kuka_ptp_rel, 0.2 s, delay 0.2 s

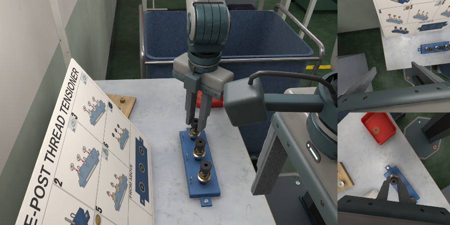R joints 110 10 -115 106 -75 65 45, 522 27 75, 0 0 -100, -69 72 0, 25. L joints -26 127 30 111 120 -77 36, 505 404 245, 0 0 -100, 0 -100 0, 128. Torso joints 669. Base. Camera 656 531 555, -9 -75 -66, -99 10 2

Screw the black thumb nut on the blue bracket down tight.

R: PTP_REL {A1 2.11, A2 -1.21, A3 -2.83, A4 -0.07, A5 2.41, A6 -2.96, A7 22.28}
R: GRIP(0.3)
